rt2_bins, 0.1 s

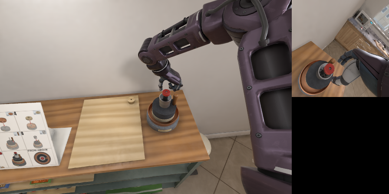R 526 -155 259, 4 9 -100, -2 -100 -9, 45, tips 12 10 104, 20 68 105, 5 68 105, -8 34 56, -17 33 50. Base. Camera 130 -11 664, 66 -8 -75, -13 -99 0

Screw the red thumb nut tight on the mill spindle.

0 122 128 132 129 125 143 114 128 128 128 128 128 128 128 128 128 128 128 128 128 128 128 128 128 128
